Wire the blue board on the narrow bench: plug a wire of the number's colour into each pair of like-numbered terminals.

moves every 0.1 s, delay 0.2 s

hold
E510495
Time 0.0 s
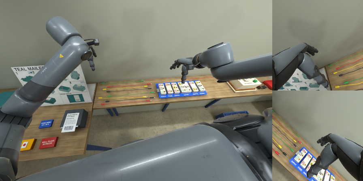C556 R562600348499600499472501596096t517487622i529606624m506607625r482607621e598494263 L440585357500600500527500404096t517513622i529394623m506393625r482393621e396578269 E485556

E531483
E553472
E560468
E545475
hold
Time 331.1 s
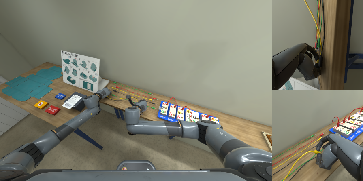C548 R503641347465570562593516534000t513539607i525556609m506545563r486543556e581605286 L434655382468568566422520441000t516465607i525444608m506456570r487459562e399604258 E500548

Re499503497 L499500500500500500500t502493497i499507497m500500498
Rt506510496 Lt501498499i500502499m500500501r500500501
L498500500t500501500i500499500
L497499501t500502500i500498500
L498498503t500502500i500498500
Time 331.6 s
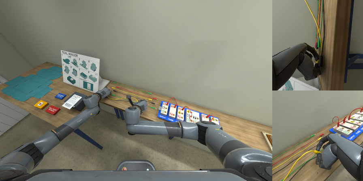C548 R503641347465570562593516534000t513539607i525556609m506545563r486543556e581606285 L434655382468568566422520441000t516466607i525444608m506456568r487459560e399604257 E500548

L498498505t500503500i500497500
L498498504t500504500i500495500m500500501r500500501
L499499502t501503500m500500504r500500504
L500499501i500497500m500500505r500501505
Li500498500m500500504
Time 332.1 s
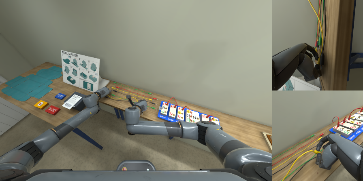C548 R503641347465570562593516534000t513539607i525556609m506545563r486543556e581606285 L433654384468568566422520441005t516470607i525439609m506456569r487459561e399603259 E500548

Lr500500502
Lm500500501r500500501
Lm500500501r500500501
L500501499
L500503499
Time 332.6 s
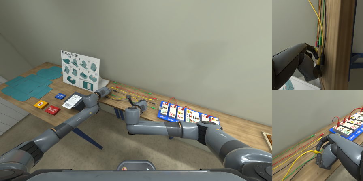C548 R503641347465570562593516534000t513539607i525556609m506545563r486543556e581606285 L433654384468568566422520441007t517471607i525437609m506456574r487460566e399603259 E500548

L500504500
L500504500
L500504500
L500505500t501498500i500502500
L500506499499500501500t501496501i500504501
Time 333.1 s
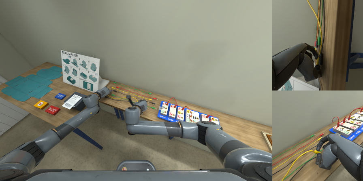C548 R503641347465570562593516534000t513539607i525556609m506545563r486543556e581606285 L433655384468568566422520441007t517471607i525437608m506456575r487460566e400604259 E500548

hold
L499505499499500500500t501497500i500504500
Lt500497500i499505500
hold
Lt500497500i500505500
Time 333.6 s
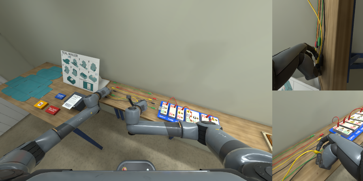C548 R503641347465570562593516534000t513539607i525556609m506545563r486543556e580606285 L433655384468568566421520441002t517467608i525439609m506456575r487460566e399604259 E500548

Lt500497500i499505500
Lt500500499i500502499
Lt501497497i500505497m500500498r500500499
Lt501493495i499508495m500500497r500500497
L498505499m500500497
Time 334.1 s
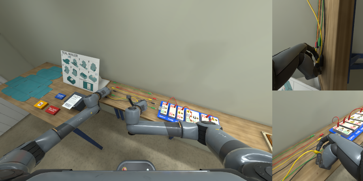C548 R503641347465570562593516534000t513539607i525556609m506545563r486543556e580606285 L433655384468568566421520442000t517465608i525442609m506456575r487460566e399604259 E500548

Lt501493497i499508497m500500497r500500497
Lt502493497m500500497r500500497
Lm500500497r500500497
Lt502492496m500500497r500500497
hold
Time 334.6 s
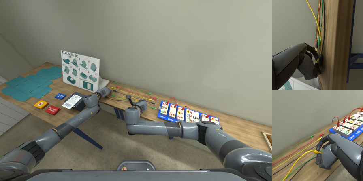C548 R503641347465570562593516534000t513539607i525556609m506545563r486543556e581606285 L433655384468568566421520441000t516464607i525443608m506456570r487460562e399604259 E500548

Lm500500497r500499497
hold
hold
L499500500t502493497m500499498r500499499
L498500499t501497499i500504499m500500499
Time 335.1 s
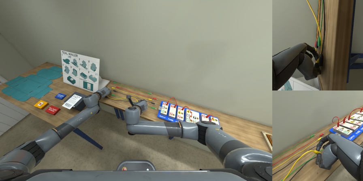C548 R503641347465570562593516534000t513539607i525556609m506545563r486543556e581606285 L433655384468568566421520441000t516464607i525443608m506456565r487459558e399604259 E500548

L497499501t500501500i500499500m500500501r500500501
L497498503r500501501
L498498504t500502500i500497500
L499498504t500502500i500497500
L499499503t500504500i500496500
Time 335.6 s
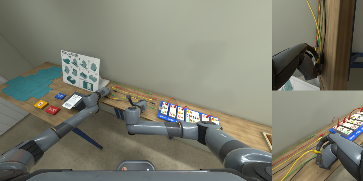C548 R503641347465570562593516534000t514539607i525556609m506545563r486543556e581606285 L432655385468568566422520441000t516465607i525442608m506456566r487459558e399603260 E500548

Lm500501504r500501504
Lt501503500m500500506r500501506
Li500499500m500500506r500501506
Lm500500505r500500504
Lm500500503r500499503
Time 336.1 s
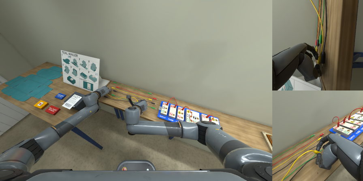C548 R503641347465570562593516534000t514539607i525556609m506545563r486543556e581606285 L432655386468568566421520441005t516469607i525438608m506456570r487460563e399602261 E500548

L500501499m500500502
L500503499
L500504500
L500505500
L500505500i500499501
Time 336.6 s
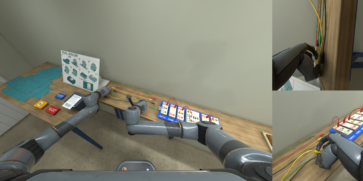C548 R503641347465570562593516534000t514539607i525556609m506545563r486543556e581606285 L432655386468568566422520441006t517470607i525437608m506457575r487459566e399603261 E500548

L500506499t501498501i500502501
Lt501496501i500504501
hold
L499506500t500496500i499505500
L498506499
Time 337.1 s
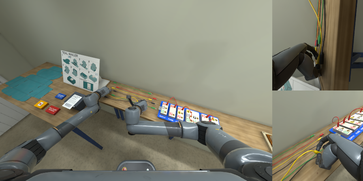C548 R503641347465570562593516534000t514539607i525556609m506545563r486543556e581606285 L432655386468568566421520441003t517468608i525439609m506457575r487459566e400604261 E500548

Lt500500499i500502501
Lt501499498i500502499
L497505499t501496497i499506497m500500497r500500497
Lt501492496i499509495
L498505499i499508497m500500497r500500497
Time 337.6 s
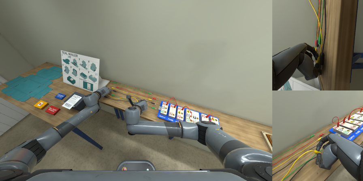C548 R503641347465570562593516534000t514539607i525556609m506545563r486543556e581606285 L432655386468568566422520441000t517465607i525441608m506457574r487459566e400604261 E500548

Lm500500497r500500497
Lt502493497m500500497r500500497
Lt502492497m500500497r500500497
Ri499487490 Li499507497m500500497r500500497
hold
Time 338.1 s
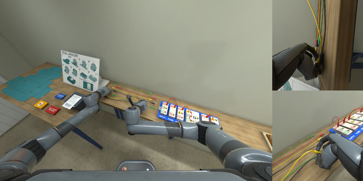C548 R503641347465570562593516534000t514539607i525556609m506545563r486543556e580606285 L432656386468568566422520441000t517464606i525443608m506456569r487459561e400604261 E500548

Li499508497m500500497r500499498
hold
L499501500500500500500t502494497i500506497
Lt501497499i500502499m500500501
L498501500t500501500i500499500r500501501
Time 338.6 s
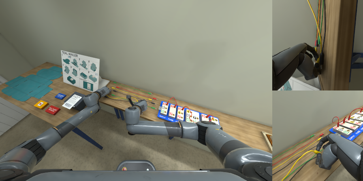C548 R503641347465570562593516534000t514539607i525556609m506545563r486543556e580606285 L432655386468568566422520441000t517464607i525443608m506456565r487458558e400604261 E500548

L499500498500500501500
L500499497t500502500i500498500
L502498497t500503500i500497500
L502497497t500504500i500496500
Lt500504500m500500503r500500503
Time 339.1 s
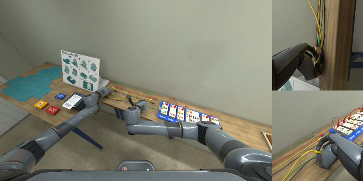C548 R503641347465570562593516534000t514539607i525556609m506545563r486543556e581606285 L432655385468568566421520441001t517466607i525441608m506456566r487459559e399603260 E500548

Li500498501m500500506r500500505
Lt501502501m500500506r500500506
Lm500500505
L501500500r500500503
Lm500500502
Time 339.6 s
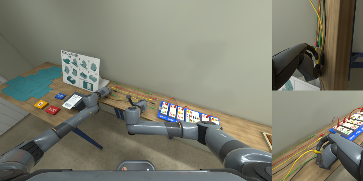C548 R503641347465570562593516534000t514539607i525556609m506545563r486543556e581606285 L432655384468568566421520441007t517470607i525437609m506457572r487460564e399603259 E500548

L500501500
L500503500
L500504500
L500504500
L500506500
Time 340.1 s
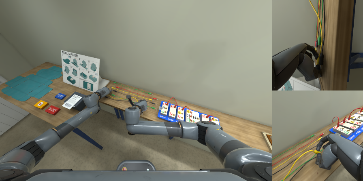C548 R503641347465570562593516534000t514539607i525556609m506545563r486543556e581606285 L433655384468568566421520442007t517471608i525437609m506457575r487460566e399604259 E500548

Lt501499500i500501500
L500505499499500500500t501495500i500504500
hold
Li499505500
Lt500498500i500505500
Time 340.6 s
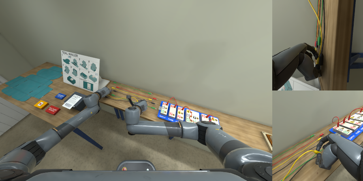C548 R503641347465570562593516534000t514539607i525556609m506545563r486543556e581606285 L433655385468568566421520442004t517468608i525438609m506457575r487460566e400604260 E500548

L498506499t500498500
Lt500497500i500505500
L497505499t500501500i500501500
Lt501498498i500504498m500500499r500500499
L497506499t501494496i499507496m500500497r500500497
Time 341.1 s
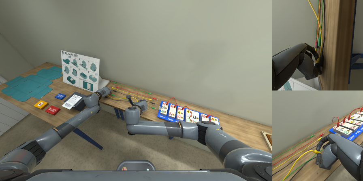C548 R503641347465570562593516534000t514539607i525556609m506545563r486543556e580606285 L433655385469568566421520442000t517465608i525441609m506457575r487460566e400604260 E500548

Lt501492496i499508496
Lm500500497r500500497
Li499508497m500500497r500500497
Lm500500497
Lt502493497m500500497r500500497
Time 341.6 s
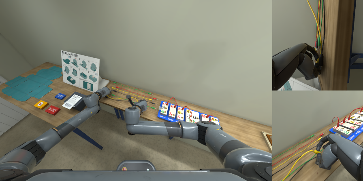C548 R503641347465570562593516534000t514539607i525556609m506545563r486543556e581606285 L433655385468568566421520442000t517464607i525442608m506456571r487459563e400604260 E500548

Lm500500497
Lm500500497r500499497
hold
Lt502492496m500500497r500499498
L498504499
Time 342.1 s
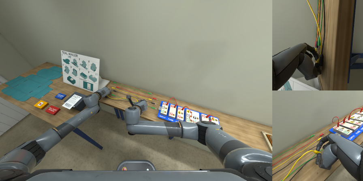C548 R503641347465570562593516534000t514539607i525556609m506545563r486543556e581606285 L433655385468568566421520442000t517464607i525443608m506456566r487459558e400604260 E500548

R500500500 L498497499499499500500
R501500499498499498500e499504495 L499489499499499499500m500499499r500499499
R505499497494496494500e501506492 L502482498499497496500t502493497i499507497
R510498495491494490500e502505492 L505482496498494492500t502496498i500504498
R513499494490493488500e503504493 L508487494497491488500t502497499i500503499
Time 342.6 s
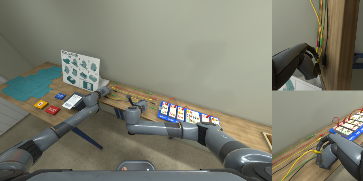C548 R504641346466572560593515535000t514539607i525556609m506545563r486543556e581607284 L433653384468569565422521440000t517464607i525443608m506456563r486458557e398602260 E500548

R512500494489492488500e501504493 L510491494495489485500t502497498
R511501495490493488500e500505493 L511494493494487482500m500500501r500500501
R509500496491494490500t505511496i499485489e500502498 L511494492494485480500t501496498i500504498
R508500496492495491500t505510497i499487490 L511496491494485479500
R508500496492495491500 L511494491495485479500
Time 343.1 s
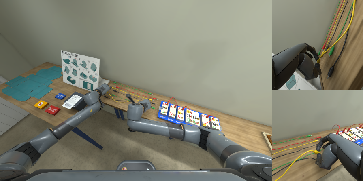C548 R510642343476588542589503545000t514539607i525556609m506545563r486543556e582609280 L438647381477581553443533425000t517465607i525443609m506455564r486457557e397602258 E500548

R508500496492495491500t505510496 L511495491494485480500
R509500496492495491500 L511495491494485480500
R508500496492494491500 L511495491494485480500
R508500496492494491500 L511496491494485480500
R507500496492494491500e504489510 L511496491494485480500
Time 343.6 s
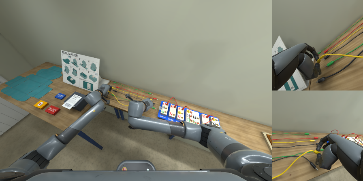C548 R515642341488596527584495554000t513539607i525556609m506545563r486543556e583607282 L444644376498591541481540410000t517465607i525443609m506455564r486457557e404610253 E500548

R507500496492495491500e510470527 L511496491494485480500
R508501496492495491500t505512495i499486489e511461533 L512495491494485480500
R509501497492495491500e508463528 L511496490494485480500
R508500496491495492500t506514494i499483487e504469522 L511496490494485480500
R508500496491495492500t507517492i499481485e502473518 L511497490494485480500
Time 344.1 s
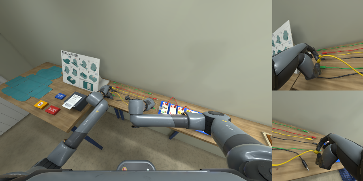C548 R519643338503599512576490564000t513539607i525556609m506545563r486543556e586597292 L451642371523591534521529407000t517465607i525443609m506455564r486457557e415618248 E500548

R509500496492495491500t507519490i498480483e500477515 L511497490494485480500
R508501496492494491500t507515493i499482486e498479513 L511497490494485480500
R509502495490493490500t507510496i499486489m500500499r500501499e496479513 L512497490494485480500
R510504494489493488500t507508497i499487490e494477514 L511498490494486480500e517505491
R511513494488492487500t508510497i499486489m500500501e489478514 L510501491495487483500e506501492
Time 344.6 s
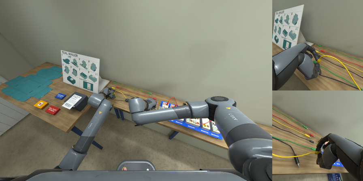C548 R524643335519598499567488574000t511541607i525556609m506545563r486543556e586583301 L458640365547581535553505416000t517465607i525443609m506455564r486457557e428624242 E500548

R509522494489493488500t507509497i499487490m500500501r500499501e485481513 L508505492496489486500e500500493
R506524497493496493500t508512495i499485488e485487511 L505507495497494491500e500500495
R502520499497498497500t508514493i499483486e488492507 L502507498499498496500e501501497
R501511500t509517492i499481484e494495504 L501504500
Rt509516492
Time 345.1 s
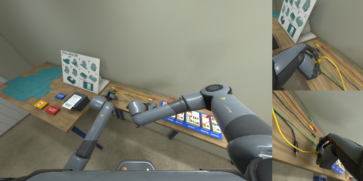C548 R530652332538591486556489582000t512540607i525556609m506545563r486543556e581573308 L462641362560570539567484427000t517465607i525443609m506455564r486457557e433625238 E500548

Rt508512495i499485487m500500499r500501499
Rt507508497i499487490
hold
R499502500
R500504500e497496502
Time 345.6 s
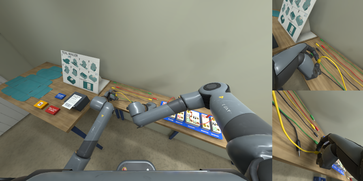C548 R530653332538591486556489582000t512540607i525556609m506545562r486544556e579571309 L462642362560570539567484427000t517465607i525443609m506455564r486457557e433625238 E500548

R500504500e494493504
R500503500t505507498i499490493m500500501r500500501e494493504
Rt502502500i500496498m500500501r500500501
R500501500t500499500i500501500m500500499r500500499
Rt500499500m500500499r500500499
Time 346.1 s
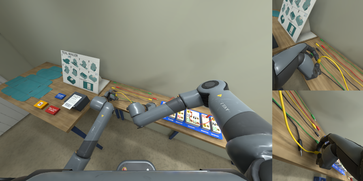C548 R530655332538591486556489582000t512539607i525556609m506545563r486544556e577569310 L462642362560570539567484427000t517465607i525443609m506455564r486457557e433625238 E500548

Rt500499499i500502499
Rt500498499i500502499
Rt501494501i500506500m500499503r500499502
Rt504490501i501508500m500499506r500497506
Rr500498507
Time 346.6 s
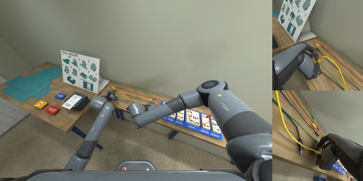C548 R530655332538591486556489582000t512536607i525559609m506545562r486543555e577569310 L462642362560570539567484427000t517465607i525443609m506455564r486457557e433625238 E500548

Rt503495500i500503500m500500506r500498508
Rt502498500m500500506
Rm500500506r500500504
Rr500500502
Rm500500502
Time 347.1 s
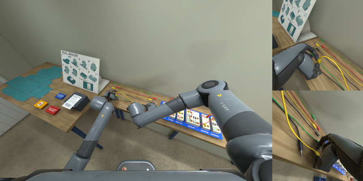C548 R530655332538591486556489582011t516527608i526566609m506544572r487540565e577569310 L462642362560570539567484427000t517465607i525443609m506455564r486457557e433625238 E500548

hold
Rt501500500
hold
hold
hold
